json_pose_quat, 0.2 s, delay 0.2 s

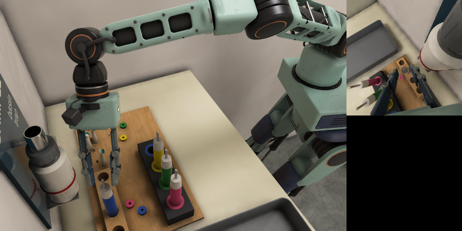R 677 311 186, 3 44 -90, 100 -5 0, 40. Base. Camera 557 667 721, -7 -70 -71, -99 10 0
{"arm": {"position": [0.677, 0.311, 0.186], "rotation": [0.154, -0.706, -0.671, -0.164], "gripper": 0.040}, "base": [0.000, 0.000, 0.000]}

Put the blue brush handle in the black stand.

{"arm": {"position": [0.678, 0.311, 0.143], "rotation": [0.155, -0.707, -0.670, -0.165]}}
